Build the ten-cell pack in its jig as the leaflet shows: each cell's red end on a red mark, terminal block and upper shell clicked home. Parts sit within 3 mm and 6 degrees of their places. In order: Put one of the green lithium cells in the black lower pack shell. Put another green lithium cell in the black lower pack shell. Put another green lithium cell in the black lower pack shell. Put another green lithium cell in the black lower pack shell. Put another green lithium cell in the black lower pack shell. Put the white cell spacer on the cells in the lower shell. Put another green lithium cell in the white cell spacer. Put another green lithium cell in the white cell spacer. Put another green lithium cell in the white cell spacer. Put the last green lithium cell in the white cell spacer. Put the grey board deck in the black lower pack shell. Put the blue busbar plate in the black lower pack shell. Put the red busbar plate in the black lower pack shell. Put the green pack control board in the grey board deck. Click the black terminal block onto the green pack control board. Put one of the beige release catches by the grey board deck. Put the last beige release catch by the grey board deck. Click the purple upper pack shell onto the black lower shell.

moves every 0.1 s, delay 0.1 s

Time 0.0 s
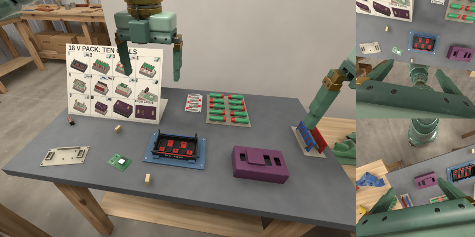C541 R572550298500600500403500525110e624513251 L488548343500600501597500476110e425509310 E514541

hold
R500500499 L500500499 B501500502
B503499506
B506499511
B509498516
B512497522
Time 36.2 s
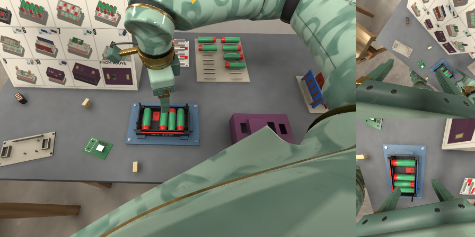C562 R495596319499600500471500596080e565544339 L414541306500600501588500548110e390502239 E471562

R554500540500467499500
R554499540500467499500
R554499541500467500500
R554500541500466500500
R553500540501467499500
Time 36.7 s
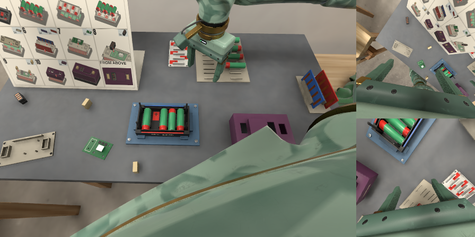C562 R521596339499600500424500565080e596536329 L414541306500600501588500548110e390502239 E471562

R549500538501467499500
R543501533500468499500
R535506526500474499500
R525513519501485499500
R515519513501494499500
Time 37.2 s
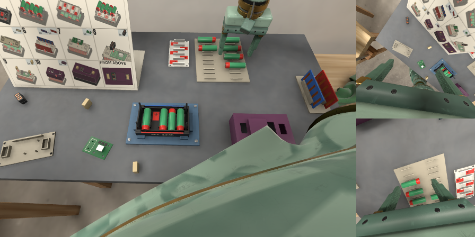C562 R548597359499600499400499509080e609534320 L414541306500600501588500548110e390502239 E471562

R508523506
R503518502
R501509500
R500502500
hold
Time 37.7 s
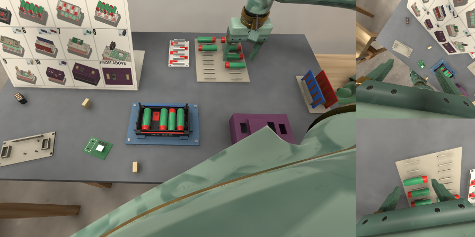C562 R554607364500600500400500500080e609537320 L414541306500600501588500548110e390502239 E471562

hold
hold
R500510499500501500500
R500520498500502500500
R500515499
hold
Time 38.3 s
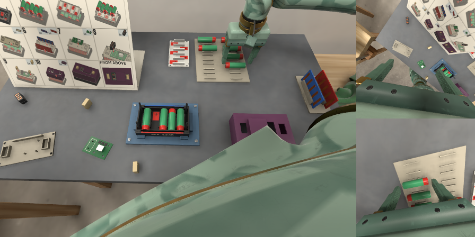C562 R554611364500600500400500501080e608538320 L414541306500600501588500548110e390502239 E471562

hold
hold
R500499499
R500499499500500500482
hold
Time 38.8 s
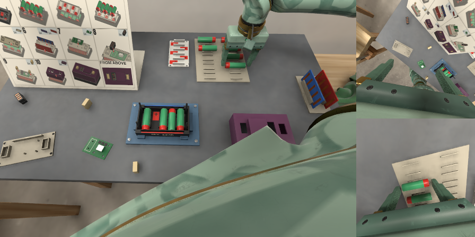C562 R554612364500600500400500502080e608538320 L414541306500600501588500548110e390502239 E471562

hold
R500500500
R500498500
R499486500500500500490
R497474499500501500500
R488471494500506501500
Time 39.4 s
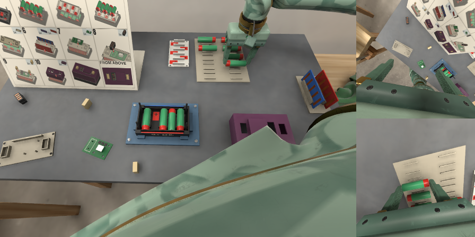C562 R554610364500600500400500502069e609538320 L414541306500600500588500548110e390502239 E471562

R476476488500513501500
R459485481500523501500
R444492475501530501500
R438495471501533501500
R439495467500535502500
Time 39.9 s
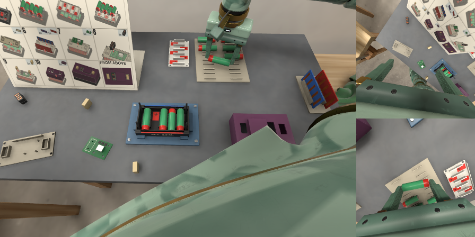C562 R533599354499600501408499540069e602536325 L414541306500600500588500548110e390502239 E471562

R443495462500535502500
R446495457501536502500
R450495452502536502500
R454495448501535501500
R459495446501535501500
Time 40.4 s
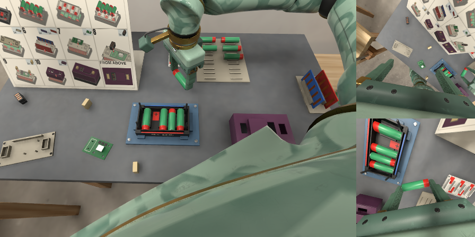C562 R503597331498600505453495588069e579541336 L414541306500600500588500548110e390501239 E471562

R463496446501533501500
R471501457501527501500
R480508469501520501500
R490516483500511501500
R496520492
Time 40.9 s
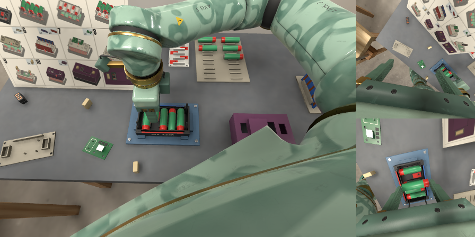C562 R487598308500600507501493600069e552548339 L414541306500600500588500548110e390502239 E471562

R499514498
R500505499500500500500
hold
hold
hold
R500501500
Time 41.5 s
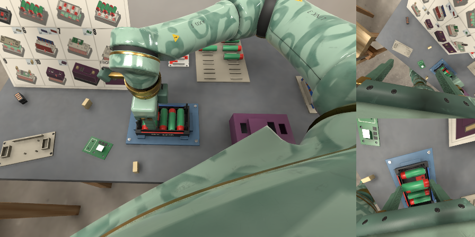C562 R486603307500600507503493600069e550552338 L414541306500600501588500548110e390502239 E471562

R500504500
R500505500
R500504500
R500502499
R500500498
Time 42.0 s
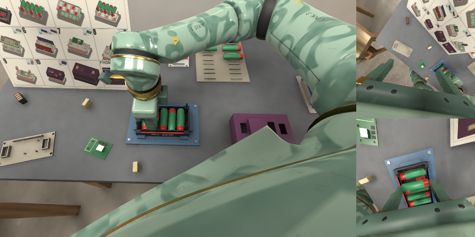C562 R486605308500600507503493600069e550553337 L414541306500600501588500548110e390502239 E471562

R500500498496500500500
R500503500493500501500
R501507501495500501500
R501510500
R500507500
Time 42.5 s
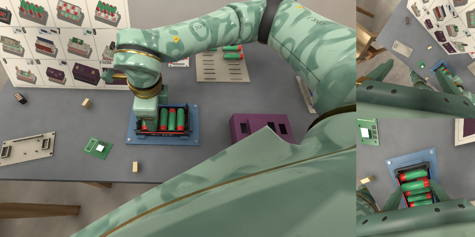C562 R486607307499600500503500600069e553556337 L414541306500600501588500548110e390502239 E471562

hold
hold
hold
R500500499500500499519
hold
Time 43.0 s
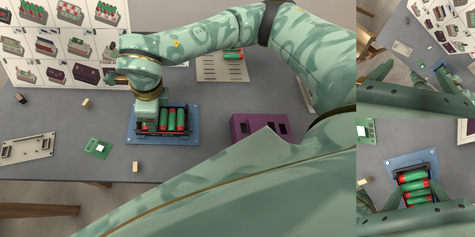C562 R486609308499600500503500600069e553557337 L414541306500600501588500548110e390502239 E471562

hold
R501499500
R501492501
R501479502
R503475511500505500500
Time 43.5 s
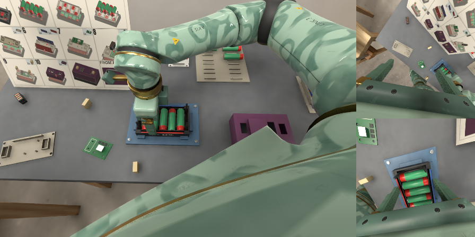C562 R486607308500600500503500600088e552556337 L414541306500600500588500548110e390502239 E471562

R507482525500515500500
R511491542500526500500
R515497557500534500500
R517501565500538500500
R518502567500540500500
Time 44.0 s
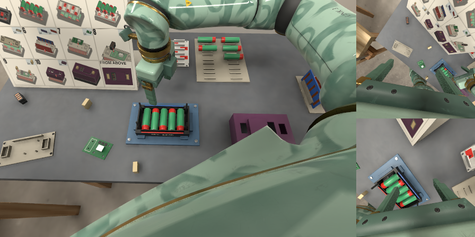C562 R492600329499600499545501589088e562551338 L414541306500600501588500548110e390502239 E471562

R517502568501540500500
R516502569501539499500e503502499
R514501569501538499500e494502500
R513501569501538500500
R511503561502535500500
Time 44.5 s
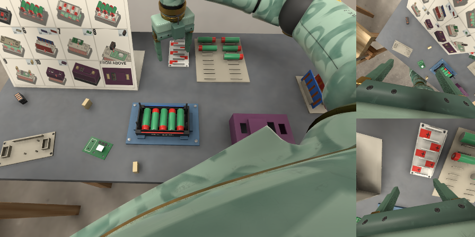C562 R500601363500600499591501542088e567551337 L414541306500600501588500548110e390502239 E471562

R509506547502529499500
R505511531502519499500
R502519517501509500500e490503499
R501518507501502500500
R500509502
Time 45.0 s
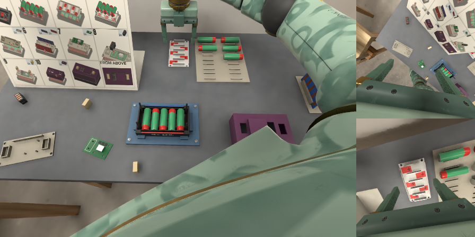C562 R504608386500600499600500497088e558552338 L414541306500600501588500548110e390502239 E471562

R499503500
hold
hold
hold
hold
R501506499
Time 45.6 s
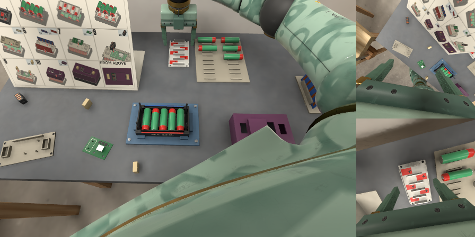C562 R504610386500600500600500498088e557552338 L414541306500600501588500548110e390502239 E471562

R501513499501501500500
R501517499
R500516499500500500500
R500509500
hold
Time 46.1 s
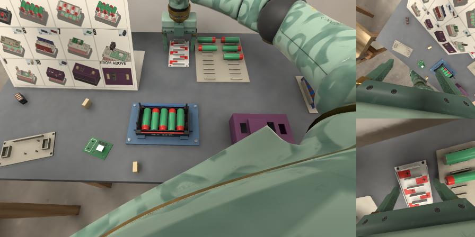C562 R504616386500600500600500497088e557556337 L414541306500600500588500548110e390502239 E471562

hold
hold
hold
R500500499500500500476
hold
hold
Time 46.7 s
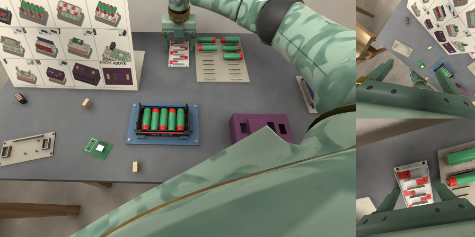C562 R504617386500600500600500497087e557556337 L414541306500600501588500548110e390502239 E471562

hold
R500497500
R500484499
R500472495500499500500
R498471484500492500500
R494477470500482500500
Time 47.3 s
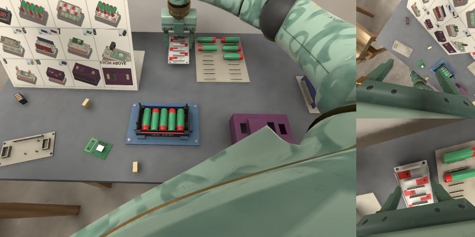C562 R504611385500600501600500498074e559553337 L414541306500600500588500548110e390502239 E471562

R491481451499471500500
R488484435499463500500
R487485429499460500500
R487485427498459499500
R486485428498459499500
